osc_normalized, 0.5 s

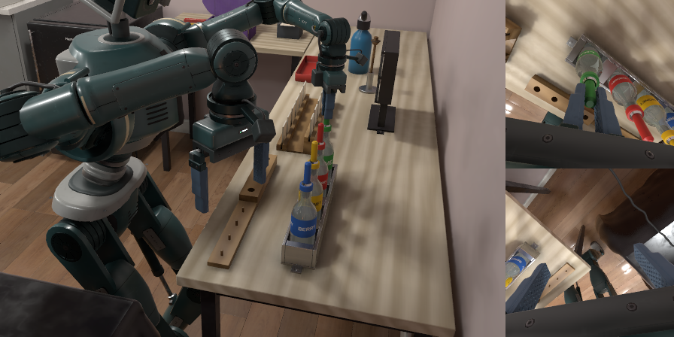R 402 -389 344, 0 0 -100, -50 -86 0, 110. L 474 217 228, 0 0 -100, 41 -91 0, 14. Base. Camera 604 -1051 773, -22 84 -49, 97 26 2

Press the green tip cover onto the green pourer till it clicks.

[0.000, 0.000, 0.000, 0.000, 0.000, 0.000, -1.00, 0.004, -0.001, 0.008, 0.000, 0.000, 0.000, 0.54, 0.000, 0.000, 0.000]
